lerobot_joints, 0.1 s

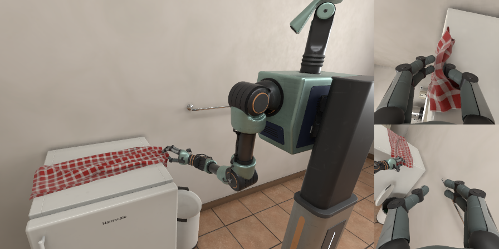R joints -2 53 127 100 -38 6, 500 -173 1137, 56 81 -17, 66 -31 69, 30, tips 0 -24 145, 12 23 147, -12 23 146. L joints 0 -9 73 -119 -49 122, 567 327 858, 73 68 6, 12 -5 -99, 6, tips 0 12 145, 12 -11 147, -12 -11 147. Torso joints 729. Camera -395 687 1419, 83 -43 -35, -44 -90 4
{"right_j1.pos": -1.6, "right_j2.pos": 53.3, "right_j3.pos": 127.0, "right_j4.pos": 99.9, "right_j5.pos": -38.0, "right_j6.pos": 6.3, "right_grip.pos": 24, "right_thumb_x.pos": 0.0, "right_thumb_y.pos": -24.1, "right_thumb_z.pos": 145.5, "right_index_x.pos": 11.5, "right_index_y.pos": 23.2, "right_index_z.pos": 146.7, "right_middle_x.pos": -11.5, "right_middle_y.pos": 23.0, "right_middle_z.pos": 146.3, "left_j1.pos": 0.1, "left_j2.pos": -9.1, "left_j3.pos": 73.4, "left_j4.pos": -119.0, "left_j5.pos": -49.1, "left_j6.pos": 121.9, "left_grip.pos": 5, "left_thumb_x.pos": 0.0, "left_thumb_y.pos": 12.2, "left_thumb_z.pos": 145.5, "left_index_x.pos": 11.5, "left_index_y.pos": -11.0, "left_index_z.pos": 146.7, "left_middle_x.pos": -11.5, "left_middle_y.pos": -11.2, "left_middle_z.pos": 146.7, "t1.pos": 729.3}

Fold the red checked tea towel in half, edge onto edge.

{"right_j1.pos": -1.6, "right_j2.pos": 53.3, "right_j3.pos": 127.1, "right_j4.pos": 99.9, "right_j5.pos": -38.0, "right_j6.pos": 6.2, "right_grip.pos": 24, "right_thumb_x.pos": 0.0, "right_thumb_y.pos": -24.3, "right_thumb_z.pos": 145.9, "right_index_x.pos": 11.5, "right_index_y.pos": 24.0, "right_index_z.pos": 145.9, "right_middle_x.pos": -11.5, "right_middle_y.pos": 22.5, "right_middle_z.pos": 146.3, "left_j1.pos": 0.4, "left_j2.pos": -9.1, "left_j3.pos": 72.7, "left_j4.pos": -119.3, "left_j5.pos": -49.4, "left_j6.pos": 122.4, "left_grip.pos": 0, "left_thumb_x.pos": 0.0, "left_thumb_y.pos": 7.3, "left_thumb_z.pos": 145.5, "left_index_x.pos": 11.5, "left_index_y.pos": -6.1, "left_index_z.pos": 146.7, "left_middle_x.pos": -11.5, "left_middle_y.pos": -6.3, "left_middle_z.pos": 146.7, "t1.pos": 729.3}
